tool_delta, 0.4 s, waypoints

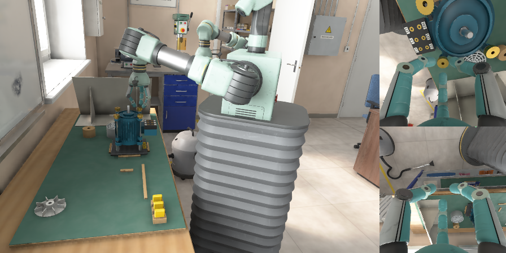R 84 261 1476, 0 100 -1, -36 -1 -93, 31, tips 0 -23 147, 20 12 146, -20 12 147. L -211 362 1194, 0 100 0, -89 0 -46, 31, tips 0 24 147, 21 -12 147, -20 -11 147. Base. Camera 576, 2 36 93, 100 -6 0

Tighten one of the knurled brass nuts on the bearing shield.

R500500500500500500501t500500500i499500500m500500500 L500499516500500493499i500500500m500500500 B500500500
